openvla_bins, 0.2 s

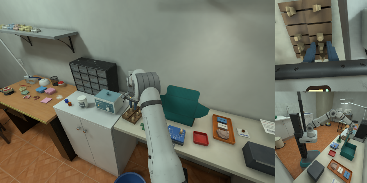R -33 119 975, 1 83 55, -82 -31 48, 26. Base. Camera 692, 0 -83 -56

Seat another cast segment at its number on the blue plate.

128 129 129 128 128 128 61 128 128 128
